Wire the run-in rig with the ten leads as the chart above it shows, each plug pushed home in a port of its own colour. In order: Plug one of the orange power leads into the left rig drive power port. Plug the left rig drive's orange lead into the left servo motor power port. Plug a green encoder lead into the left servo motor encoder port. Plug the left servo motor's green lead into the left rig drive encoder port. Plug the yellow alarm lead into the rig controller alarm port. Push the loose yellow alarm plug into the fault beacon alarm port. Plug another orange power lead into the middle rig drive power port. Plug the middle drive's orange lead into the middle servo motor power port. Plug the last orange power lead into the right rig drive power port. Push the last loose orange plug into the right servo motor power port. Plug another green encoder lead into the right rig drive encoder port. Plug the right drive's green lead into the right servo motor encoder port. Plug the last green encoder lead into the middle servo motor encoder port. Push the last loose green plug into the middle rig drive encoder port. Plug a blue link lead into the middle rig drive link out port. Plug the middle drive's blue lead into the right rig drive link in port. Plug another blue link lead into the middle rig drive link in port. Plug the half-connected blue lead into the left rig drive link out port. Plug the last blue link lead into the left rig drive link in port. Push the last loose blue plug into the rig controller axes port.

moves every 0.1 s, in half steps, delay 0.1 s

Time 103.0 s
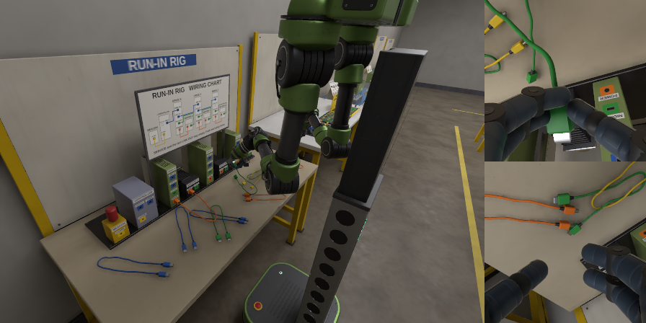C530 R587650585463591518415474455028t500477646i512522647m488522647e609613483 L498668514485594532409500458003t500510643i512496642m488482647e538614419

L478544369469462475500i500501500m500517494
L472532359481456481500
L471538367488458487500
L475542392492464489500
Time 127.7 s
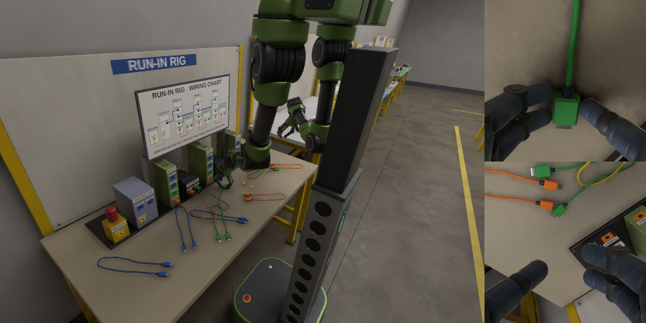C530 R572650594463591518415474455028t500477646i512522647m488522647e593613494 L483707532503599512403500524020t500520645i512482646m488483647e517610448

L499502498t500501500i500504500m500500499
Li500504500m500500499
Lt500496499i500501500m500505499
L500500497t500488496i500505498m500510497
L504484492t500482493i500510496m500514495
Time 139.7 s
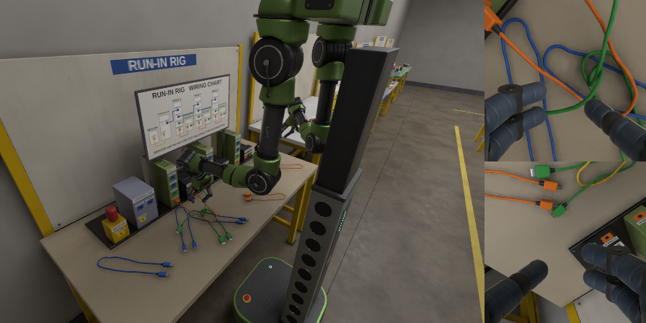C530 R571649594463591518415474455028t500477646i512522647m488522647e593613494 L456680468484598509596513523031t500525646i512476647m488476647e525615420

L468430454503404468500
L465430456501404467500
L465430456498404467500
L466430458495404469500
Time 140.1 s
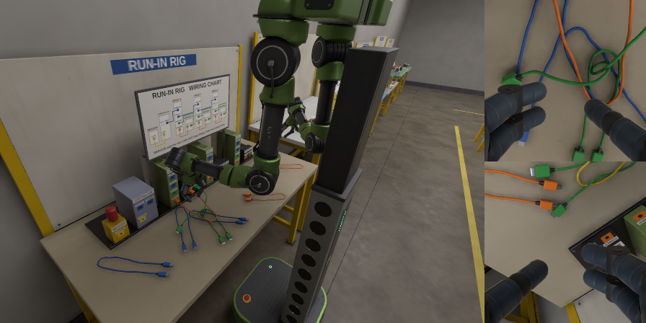C530 R571650594463591518415474455028t500477646i512522647m488522647e593613494 L451670461497600506573497568031t500525646i512476647m488476647e522614421

L465430456491404472500
L466430458488404474500
L469432458486408478500
L471436461487414482500
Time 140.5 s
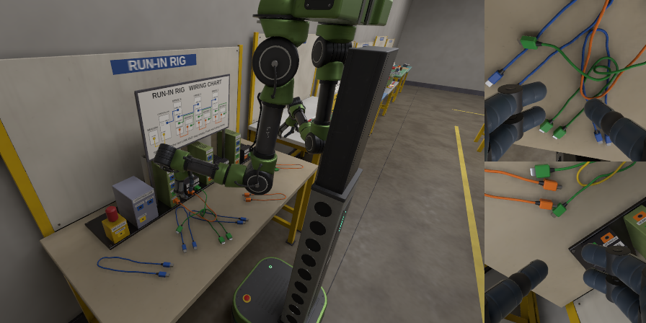C530 R571649594463591518415474455028t500477646i512522647m488522647e593613494 L446659454510599504528493596031t500525646i512476647m488476647e519614421

L476446468488428487500
L482458476491444492500
L491474484494466495500
hold
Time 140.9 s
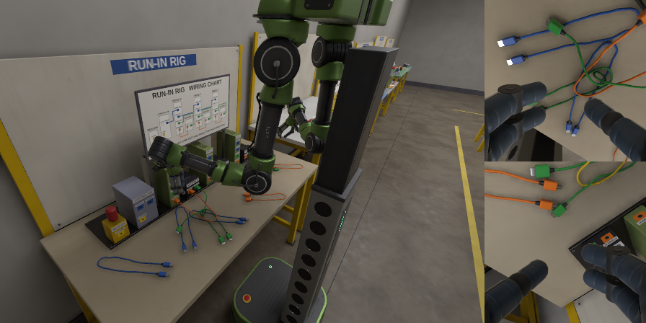C530 R571649594463591518415474455028t500477646i512522647m488522647e593613494 L442651449517599503490499600031t500525646i512476647m488476647e518614421

hold
hold
hold
B500501500
B501509500
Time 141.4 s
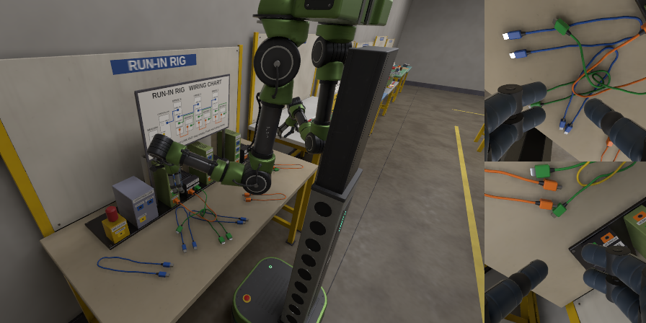C530 R571649594463591518415474455028t500477646i512522647m488522647e593613494 L442650449517598503486500599031t500525646i512476647m488476647e518614421

B502523500
B503535501
B503538501
B502530501
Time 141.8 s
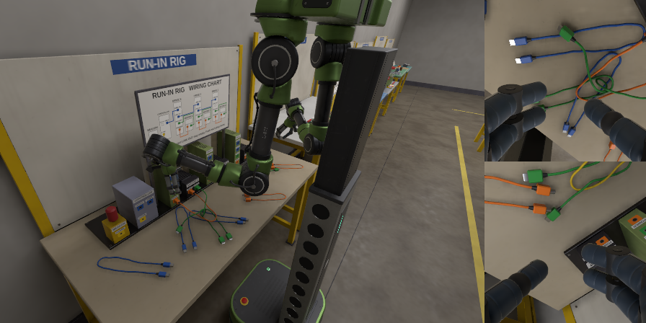C530 R565650588462591518415474455028t500477646i512522647m488522647e585613485 L436649442517599502486500599031t500525646i512476647m488476647e510614412

B501515500
hold
L517490517
hold
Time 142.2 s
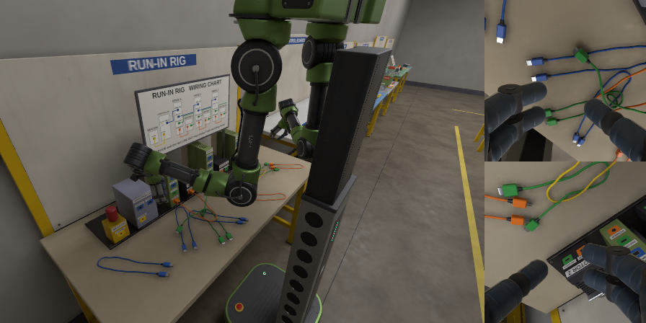C530 R560649581463591519415475455028t500477646i512522647m488522647e582613482 L430650435518598503486499599031t500525646i512476647m488476647e508614409

hold
hold
hold
hold
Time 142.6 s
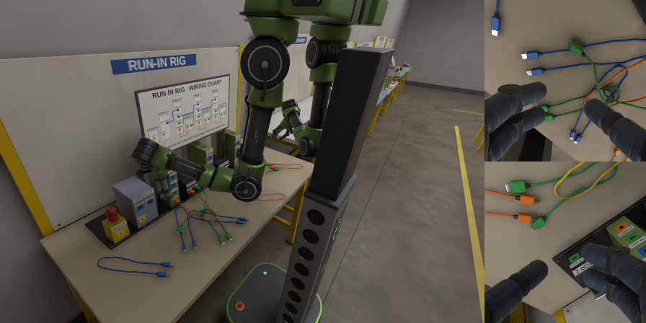C530 R561650583463591518415474455028t500477646i512522647m488522647e583613482 L432650437517599503486500599031t500525646i512476647m488476647e508614410

hold
hold
hold
hold
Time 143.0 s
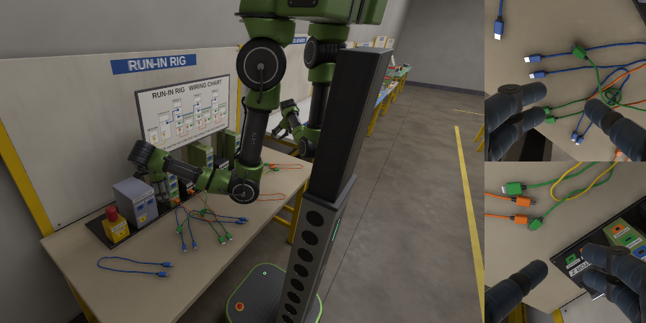C530 R561649582463591518415474455028t500477646i512522647m488522647e583613482 L431650437517598503486500599031t500525646i512476647m488476647e508614409

hold
hold
R500500497 L500502497
R502512499e500512500 L503512498e500512500
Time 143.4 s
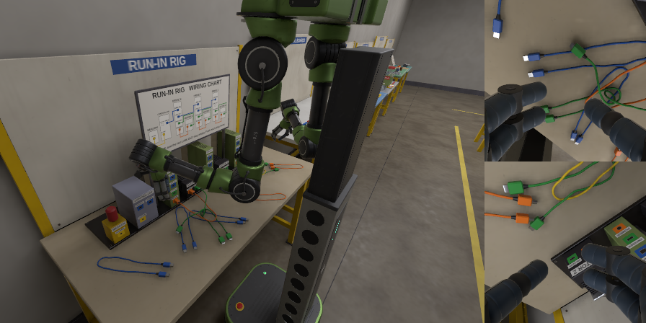C530 R561649583463591518415474455028t500477646i512522647m488522647e583613482 L431650437517598503486500599031t500525646i512476647m488476647e508614409

R504528499e500528500 L504526499e500528500
R504546499e500544500 L503544500e500544500
R502560499e500552497 L502560499e500554500
R502564499e500556497 L502564499e500556500
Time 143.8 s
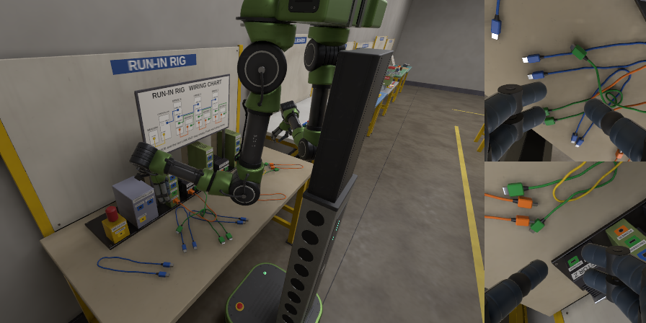C530 R561654583463591518415474455028t500477646i512522647m488522647e583618482 L432654437517598503486500599031t500525646i512476647m488476647e508620409

R500566497e500556497 L500566497e503558500
R502560499e502558499 L502562499e500558500
R502558499e500558500 L502558499e500558500
R502556499e500558500 L502556499e500558500
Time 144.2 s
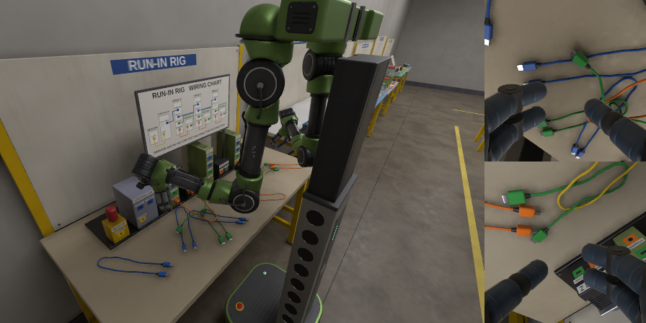C530 R561664583463591518415474455028t500477646i512522647m488522647e583627482 L431665437517598503486500599031t500525646i512476647m488476647e508629409

R502554499e500558500 L502554499e500558500
R502556499e500558500 L502554499e500558500
R502556499e500558500 L502556499e500558500
R502556499e500558500 L502554499e500558500
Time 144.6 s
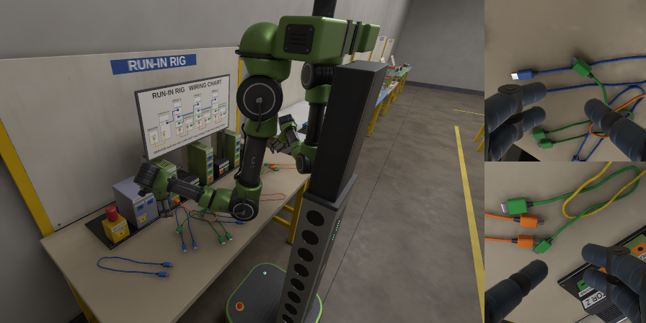C530 R561673583463591518415474455028t500477646i512522647m488522647e583636482 L431673437517598503486500599031t500525646i512476647m488476647e508638409

R502554499e500558500 L502552499e500558500
R502544499e500558503 L502544499e497558500
R502530499e500546503 L502530499e497544500
L502516499
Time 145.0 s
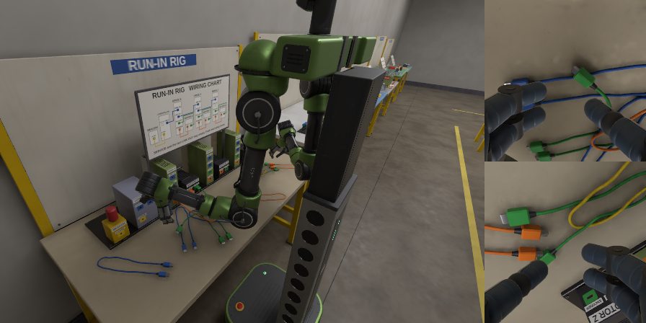C530 R561681583463591518415474455028t500477646i512522647m488522647e583645482 L431682437517598503486500599031t500525646i512476647m488476647e508646409

hold
hold
hold
L492502509
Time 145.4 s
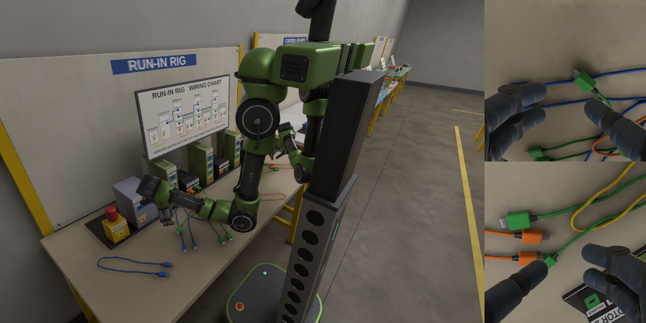C530 R561682583463591518415474455028t500477646i512522647m488522647e583646482 L431683437517598503486500599031t500525646i512476647m488476647e508648409

L480502517
L464502529
L456502535
L456500535
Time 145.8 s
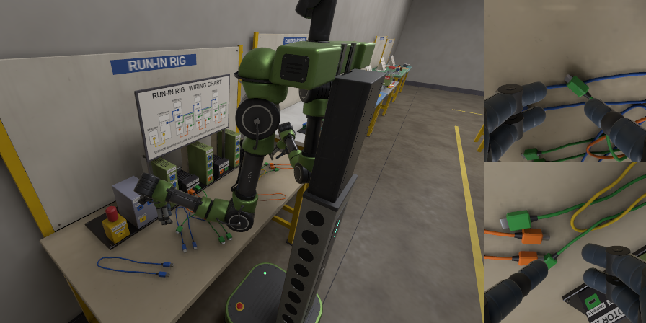C530 R561683583463591518415474455028t500477646i512522647m488522647e583646482 L427683440517598503486500599031t500525646i512476647m488476647e503647410

L463500530
L477500519
hold
hold
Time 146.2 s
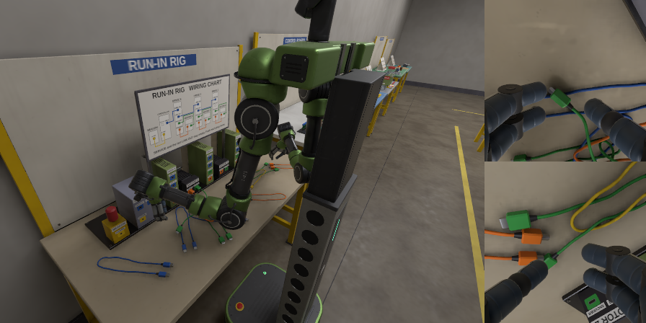C530 R561683583463591518415474455028t500477646i512522647m488522647e583646482 L422683444517598503486500599031t500525646i512476647m488476647e498646411

hold
hold
L507500502504510505500
L512500506507522510500
L522500513511540519500
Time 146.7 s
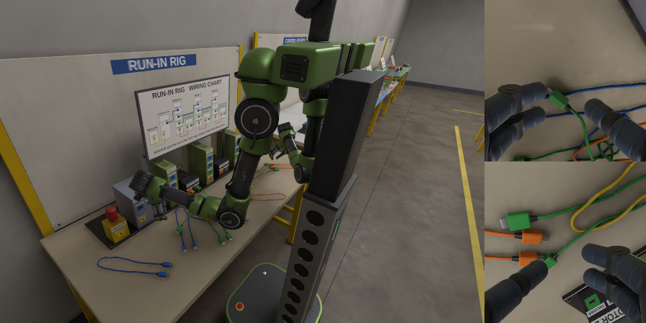C530 R561683583463591518415474455028t500477646i512522647m488522647e583646482 L423684445516599503490498599031t500525646i512476647m488476647e499647411

L530500517514556529500
L537500523516568538500
L542500523516574545500
L543500525511578549500
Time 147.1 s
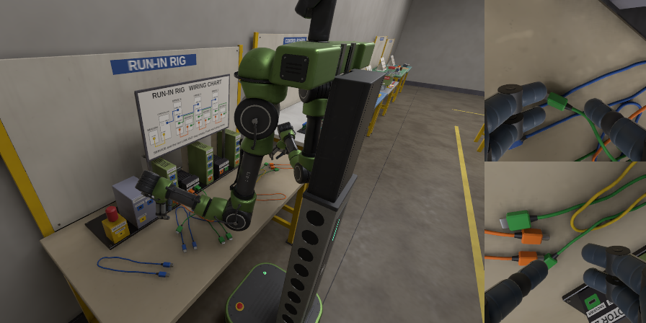C530 R561683583463591518415474455028t500477646i512522647m488522647e583646482 L427684448499600508523492597031t500525646i512476647m488476647e506647410

L543502525508578551500
L545504524504580552500
L547506520499580553500
R502500499 L547510510493580550500
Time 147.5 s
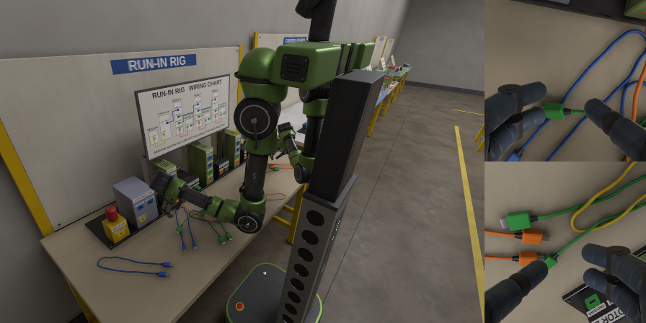C530 R561683583463591518415474455028t500477646i512522647m488522647e583646482 L433684452477596516562502578031t500525646i512476647m488476647e517648408

L543512498487580550500
L530516480480582547500
L517516465476582545500
L505512454471580544500
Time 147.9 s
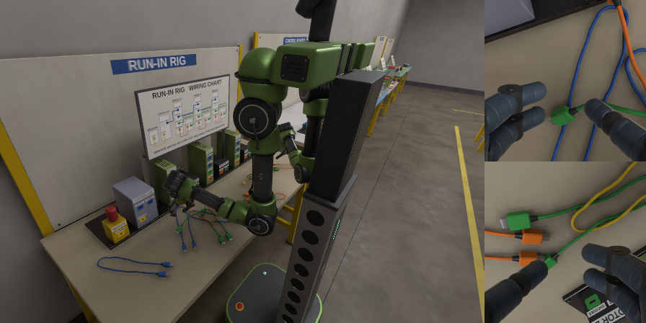C530 R561683583463591518415474455028t500477646i512522647m488522647e583646482 L438686451461589522586527544031t500525646i512476647m488476647e526647405

L500506453468578544500
L501494462467574542500
L503480473467566539500
L505476486473552535500
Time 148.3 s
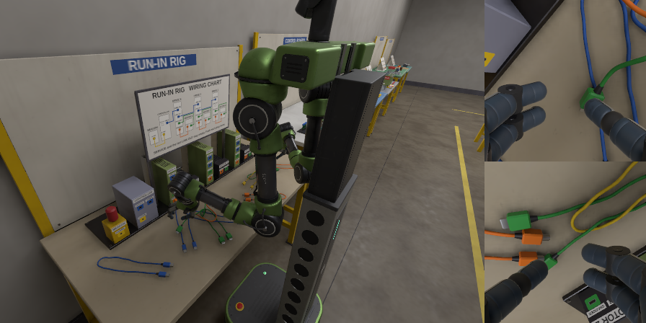C530 R561683583463591518415474455028t500477646i512522647m488522647e583646482 L438686444450583526586551502031t500525646i512476647m488476647e531646403

L505476496479538528500
L504484499488524517500
hold
L500496500498504504500
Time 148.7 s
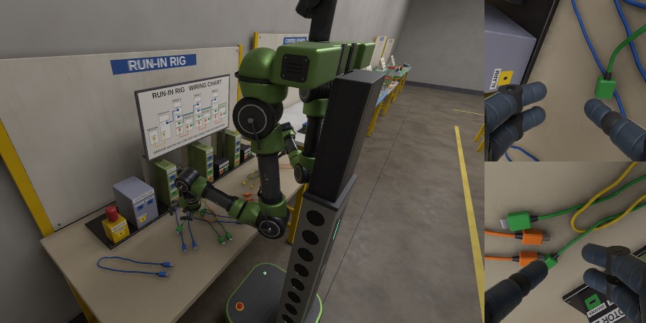C530 R561683583463591518415474455028t500477646i512522647m488522647e583646482 L438683444445579527578560482031t500525646i512476647m488476647e534645401

hold
hold
hold
L502498499
R502492499e500492500 L502492499e500492500
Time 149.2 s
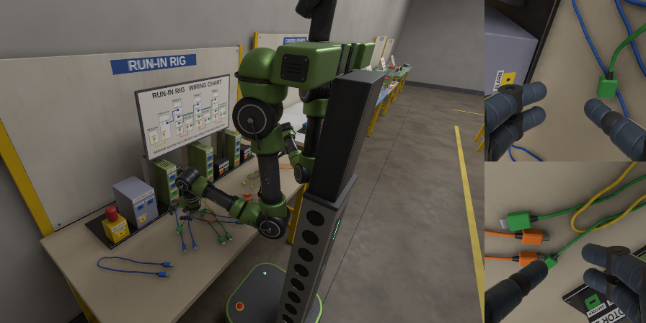C530 R561683583463591518415474455028t500477646i512522647m488522647e583646482 L438683444445579527577561482031t500525646i512476647m488476647e534645401

R502478499e500480500 L502480499e500480500
R502460499e500464500 L502462499e500464500
R500444500e500452503 L502444499e498452501
R500434500e500446503 L500432497e497446502
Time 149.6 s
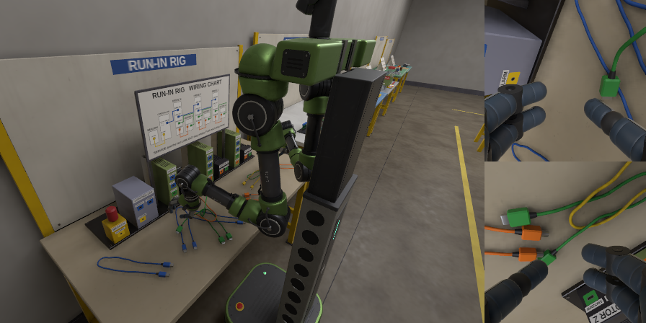C530 R561678583463591518415474455028t500477646i512522647m488522647e583642482 L438678444445579527577561482031t500525646i512476647m488476647e534641401

R502434499e500444503 L500434497e498444501
R502438499e500444500 L500438497e498444501
R502442499e500444500 L502442499e500444500
R502442499e500444500 L502442499e500444500
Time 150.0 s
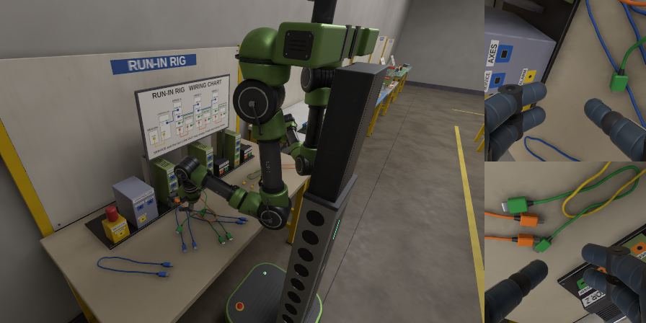C530 R561668583463591518415474455028t500477646i512522647m488522647e583634482 L438668444445579527577561482031t500525646i512476647m488476647e534632401

R502444499e500444500 L502444499e500444500
R502444499e500444500 L502446499e500444500
R502446499e500444500 L502446499e500444500
R502444499e500444500 L502446499e500444500
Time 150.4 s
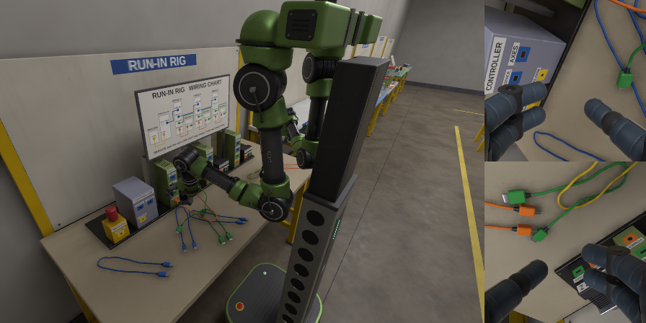C530 R561659583463591518415474455028t500477646i512522647m488522647e583625483 L438660444445579527577561482031t500525646i512476647m488476647e534624401

R500444497e500444500 L502444499e500444500
R500448497e500444497 L502448499e500444500
R500462497e500448497 L502460499e502448499
R502478499
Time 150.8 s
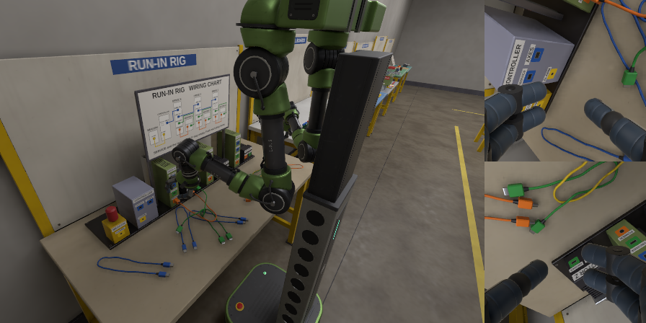C530 R561651583463591518415474455028t500477646i512522647m488522647e583616482 L438652444445579527577561482031t500525646i512476647m488476647e534615401

hold
hold
hold
L499516498496500495500
L499538498494500492500
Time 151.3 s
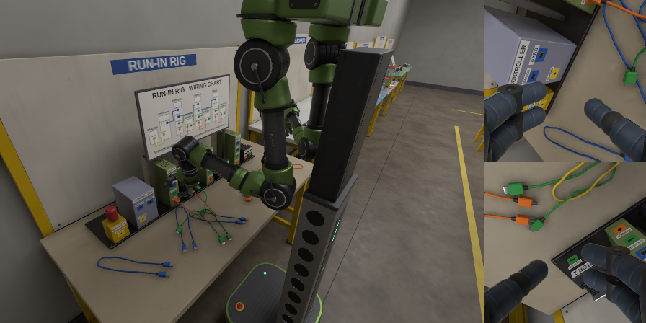C530 R561650583463591518415474455028t500477646i512522647m488522647e583614482 L438651444445579527577561482031t500525646i512476647m488476647e534613401

L496570498488500487500
L495596496485500484500
L496620495482500479500
L494634495480500473500
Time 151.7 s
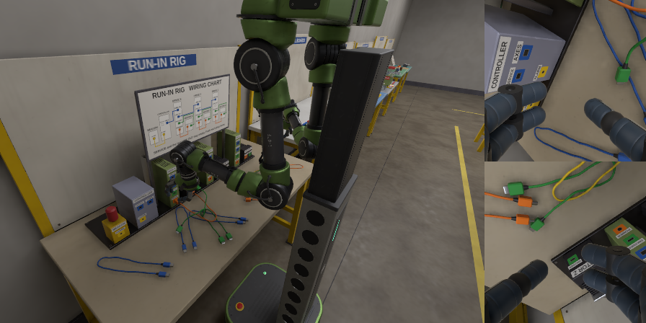C530 R561650583463591518415474455028t500477646i512522647m488522647e583614482 L438662444450584522581554479031t500525646i512476647m488476647e529614402

L487642492476500468500
L480640490473500463500
L478622494473500463500
L483598500474500465500
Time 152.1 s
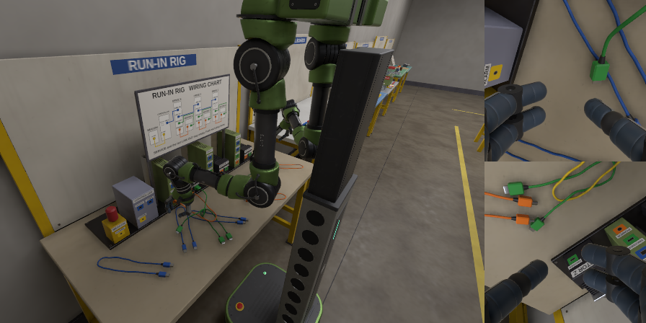C530 R561650583463591518415474455028t500477646i512522647m488522647e583614482 L436684442466593511589536473031t500525646i512476647m488476647e515615408

L498568511479500471500
L516544518483500478500
L521522515
L516508508495500494500
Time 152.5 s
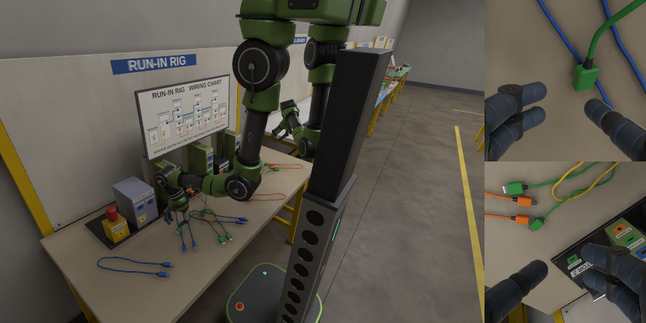C530 R561650583463591518415474455028t500477646i512522647m488522647e583614482 L435696444480598500593519470031t500525646i512476647m488476647e505615413

L510502503
hold
hold
hold
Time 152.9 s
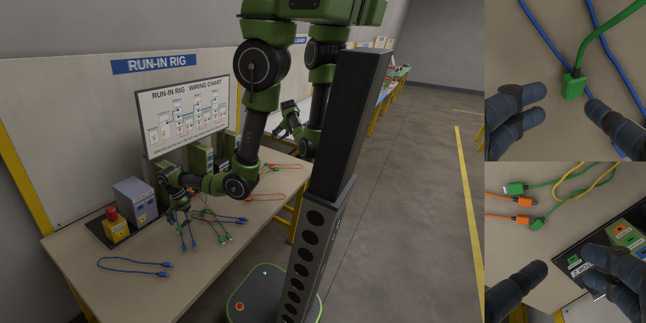C530 R561650583463591518415474455028t500477646i512522647m488522647e583614482 L437696445482598499594517469031t500525646i512476647m488476647e504615414

hold
hold
L503502500508504504500t500501500i500499500m500499500
L506508501514510509500
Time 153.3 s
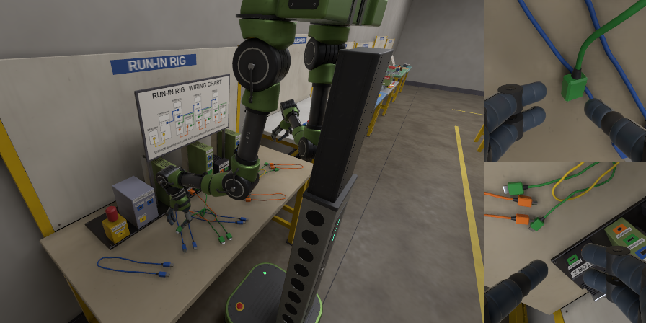C530 R561650583463591518415474455028t500477646i512522647m488522647e583614482 L437697445482598499594517469031t500525646i512476647m488476647e505615413

L510514500525516517500
L512518499530518520500m500499500
L510522500527518520500
L507524500522514516500
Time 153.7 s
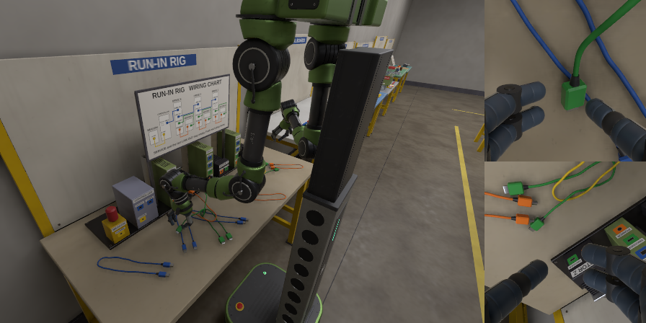C530 R561650583463591518415474455028t500477646i512522647m488522647e583614482 L438699445474595514589529464033t500526646i512475647m488475647e512615410

L504528499
L504530499t500495500i500505500m500505500
L502524499t500494500m500506500
L500514500t500494500i500505500m500506500
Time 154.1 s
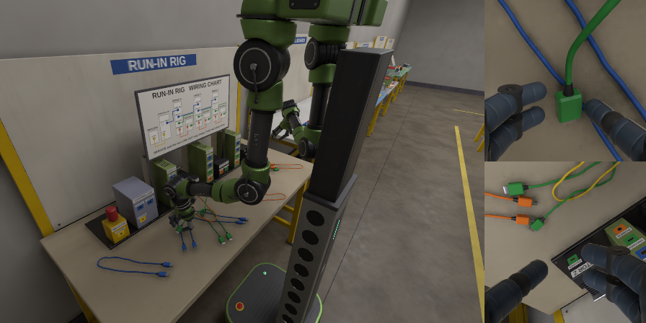C530 R561650583463591518415474455028t500477646i512522647m488522647e583614482 L438704446471593521586535463026t500522646i512478647m488478647e514615409

Lt500494500i500505500m500506500
Lt500494500i500505500m500506500
Lt500499500i500501500m500506500
Lt500497499i500503499m500503499
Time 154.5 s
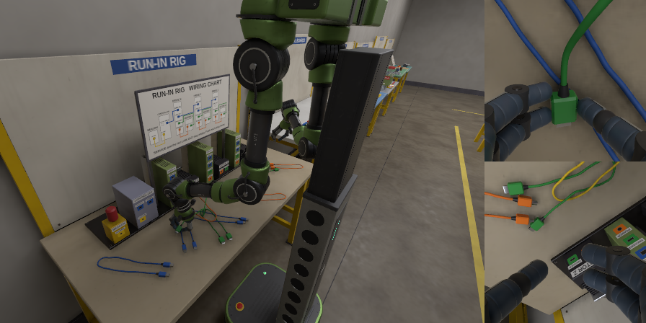C530 R561650583463591518415474455028t500477646i512522647m488522647e583614482 L438704446471593521586535463019t500518647i512481647m488483648e514615409

Lt500493497i500506498m500504498
L502500499i500505498
Lt500492497i500506498m500505498
L500502500492500493500t500493498m500506498
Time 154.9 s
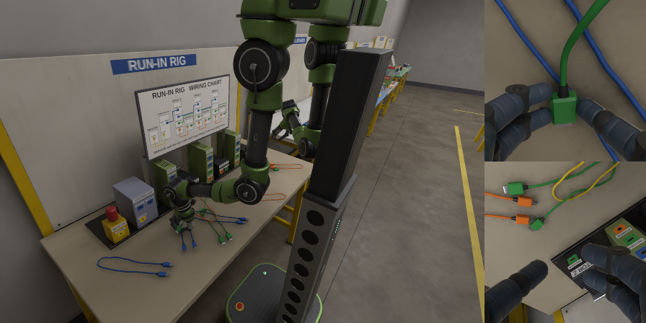C530 R561650583463591518415474455028t500477646i512522647m488522647e583614482 L438705446471593521586535463018t500517645i512481647m488483647e514615409

L497502502482498486500
L495504504476498481500
L494504505472498479500
L494506505471496477500
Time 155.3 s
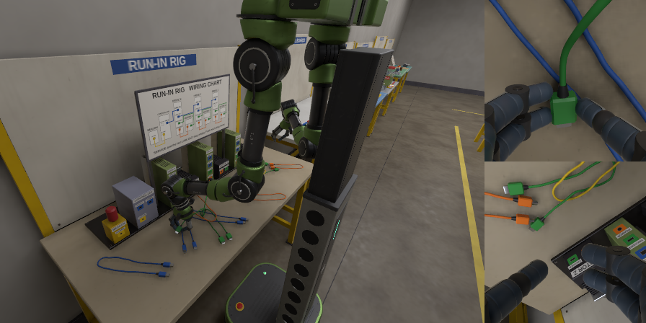C530 R561650583463591518415474455028t500477646i512522647m488522647e583614482 L438705446478597511589524461018t500517645i512481647m488483647e506615412

L495508504469496475500
L495508504469496475500
L497510502472498476500
L497508502480498483500
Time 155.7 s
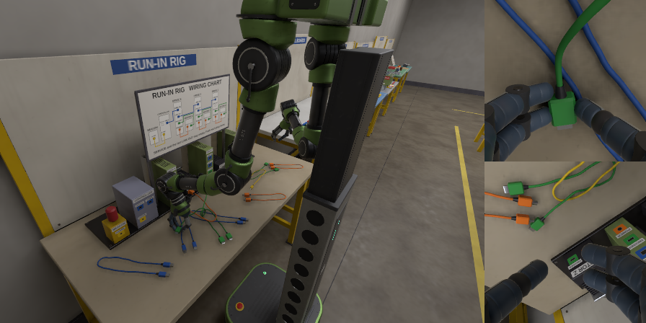C530 R561650583463591518415474455028t500477646i512522647m488522647e583614482 L437706447491599494591506460015t500516645i512483646m488482647e494613419

hold
hold
hold
hold
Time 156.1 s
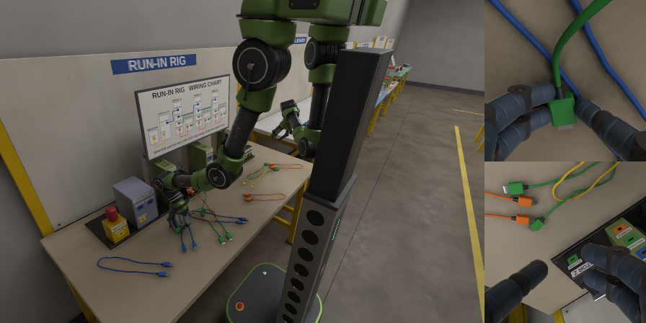C530 R561650583463591518415474455028t500477646i512522647m488522647e583614482 L437707447496599489592500460015t500516645i512483646m488482647e490611422

hold
L500502497t500493498i500505499m500508498
L500500497t500488495i500509497m500512496
Lt500484493i500513495m500515494
Lm500515494
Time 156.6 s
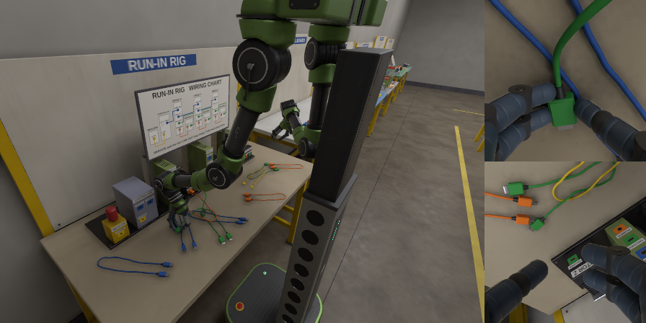C530 R561650583463591518415474455028t500477646i512522647m488522647e583614482 L437707447496599489592500460014t500515644i512484646m488483647e490611422

hold
hold
L502482499506500508500
L503466500511500514500
L505452504517500522500
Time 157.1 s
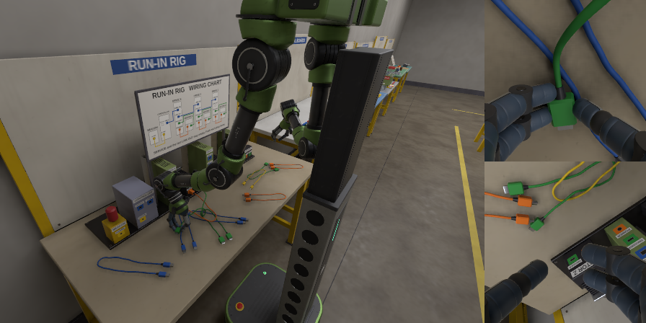C530 R561650583463591518415474455028t500477646i512522647m488522647e583614482 L437706447494599490592502460014t500515644i512485646m488483647e493612420

L507448510519502526500
L507452512516510525500
L506458515512522523500
L505462516507544520500
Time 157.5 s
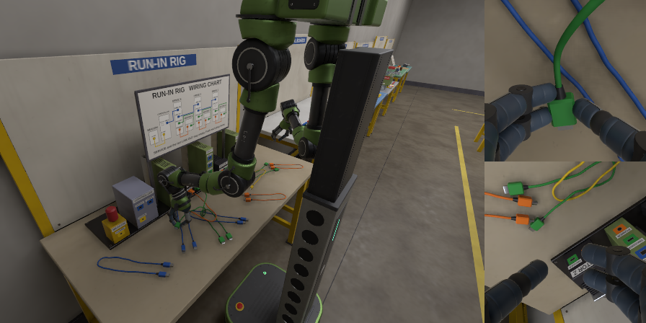C530 R561650583463591518415474455028t500477646i512522647m488522647e583614482 L437698448481598499590517459014t500515644i512485646m488483647e504615414

L506464518501562519500
L505462521494580519500
L508462524489588523500
L507462527485594521500
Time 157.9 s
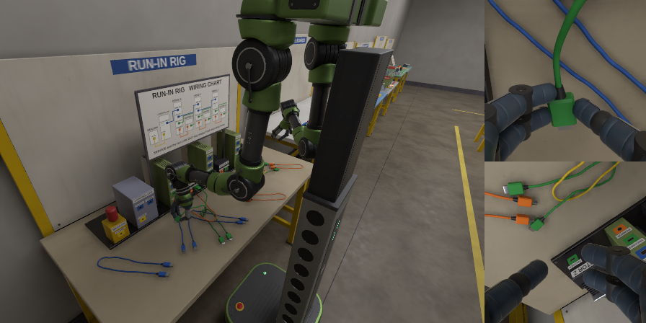C530 R561650583463591518415474455028t500477646i512522647m488522647e583614482 L437692452472596508569526433014t500515644i512485646m488483647e511615411

L509462528483594520500
L507464532479594518500
L508466534476594518500
L507470537474594515500
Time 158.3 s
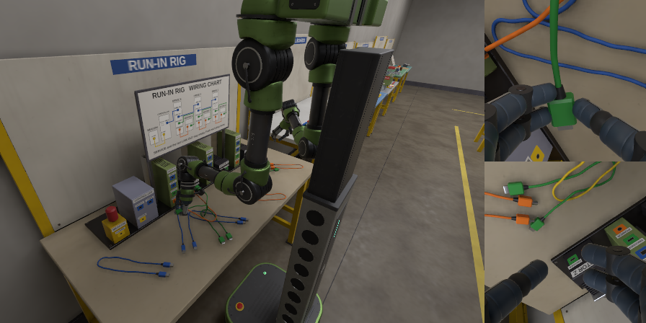C530 R561650583463591518415474455028t500477646i512522647m488522647e583614482 L438687457468594515525523406014t500515644i512485646m488483647e515615408

L507474540470594510500
L508482541469594505500
L508488544470594503500
L506496545470594500500
